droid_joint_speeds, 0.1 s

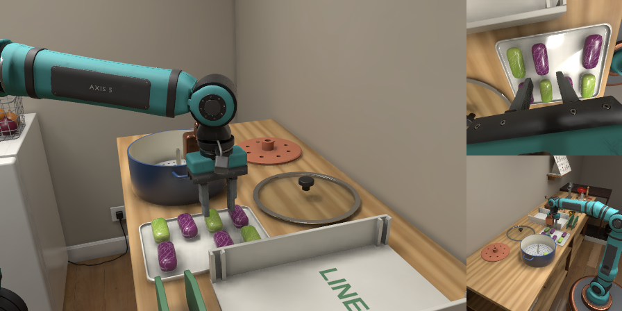R joints 34 -3 102 0 80 -114, 534 -313 962, 0 1 -100, -99 17 0, 44. Camera 192 -942 1381, 48 79 -39, 85 -53 -2

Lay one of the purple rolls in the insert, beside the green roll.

[0.03, 0.04, 0.12, 0.03, -0.16, 0.02, 0.60]
